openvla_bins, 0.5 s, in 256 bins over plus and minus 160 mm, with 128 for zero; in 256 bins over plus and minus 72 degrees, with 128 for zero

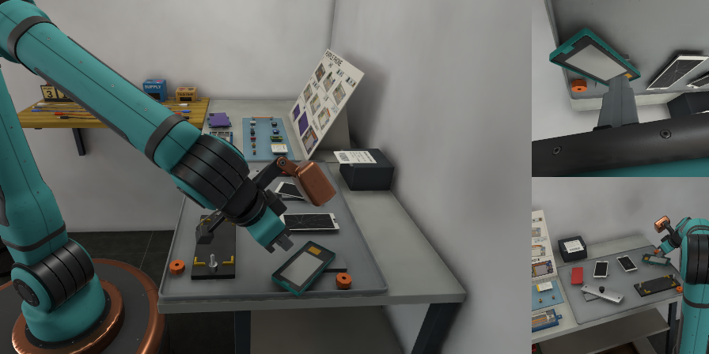R 35 119 612, 49 56 66, -48 -46 75, 0. Camera 473, 3 -87 -49

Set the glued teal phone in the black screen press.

146 134 129 128 116 121 156
